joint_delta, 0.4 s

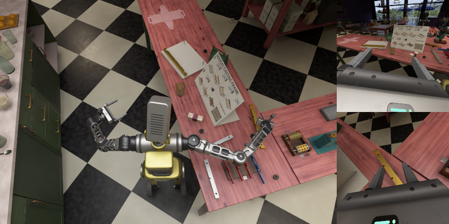R joints 94 115 -92 72 -72 45 -27, 281 -777 1081, 69 -31 -66, -41 -91 0, 51. L joints 15 41 55 136 -63 89 -18, 292 270 1281, 60 -79 -11, -79 -57 -23, 110. Torso joints 470. Base. Camera -465 -102 2547, 49 3 -87, 0 -100 -3

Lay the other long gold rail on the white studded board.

R685470346342661619155500 L497494502502499502496500 T503 B500500500
